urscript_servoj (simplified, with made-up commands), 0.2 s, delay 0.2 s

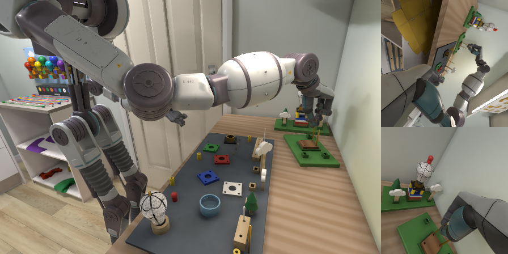R joints 60 7 -47 59 37 -54 1, 886 71 110, 9 3 -100, 83 55 10, 0, tips 22 47 152, 25 67 155, 9 56 78. L joints -33 19 0 119 128 -44 40, 318 127 146, 30 -72 62, -69 29 66, 119, tips 21 14 152, 30 -130 154, 6 -130 154. Torso joints 563. Base. Camera 632 -689 415, -26 88 -40, 96 25 -7
right: servoj([1.0541, 0.1253, -0.8169, 1.0322, 0.6493, -0.9358, 0.0150])
right: rq_move(255)
right: set_thumb([0.022, 0.047, 0.152])
right: set_index([0.025, 0.067, 0.155])
right: set_middle([0.009, 0.056, 0.078])
left: servoj([-0.5690, 0.3321, -0.0022, 2.0765, 2.2278, -0.7601, 0.6933])
left: rq_move(0)
left: set_thumb([0.021, 0.014, 0.152])
left: set_index([0.030, -0.130, 0.154])
left: set_middle([0.006, -0.130, 0.154])
set_torso([0.563])
set_base([0.000, 0.000, 0.0000])

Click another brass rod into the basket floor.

right: servoj([1.0448, 0.1306, -0.8362, 1.0381, 0.6230, -0.9173, 0.0401])
right: rq_move(254)
right: set_thumb([0.023, 0.053, 0.151])
right: set_index([0.025, 0.062, 0.153])
left: set_thumb([0.022, 0.014, 0.152])
set_base([0.000, 0.000, -0.0004])
